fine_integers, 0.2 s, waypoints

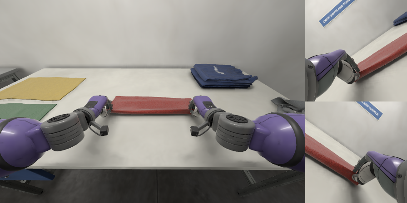R 542 -182 836, 51 0 -86, 86 0 51, 2, tips 16 41 123, 21 57 125, 4 58 126, -12 52 122. L 543 199 837, 50 0 -86, -86 0 -50, 2, tips 15 -41 122, 21 -57 125, 4 -59 125, -12 -55 122. Base. Head 0 40. Camera 210 0 1167, 77 0 -64, 0 -100 0
54229,-18162,83627,19226,19228,5274,167,1564,4103,12273,2148,5716,12528,399,5825,12557,-1242,5193,12192,54262,19921,83694,-19258,19237,-5178,169,1516,-4133,12166,2077,-5701,12464,386,-5903,12484,-1247,-5454,12179,0,0,0,-8,6974

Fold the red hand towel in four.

53254,-18160,83041,19118,19120,5424,0,1708,5258,11868,2056,4684,12125,444,5294,12285,-1242,5183,12191,53284,19923,83107,-19166,19131,-5311,0,1635,-5048,11807,2034,-4935,12176,418,-5610,12305,-1247,-5367,12177,-10,-2,0,-7,6972
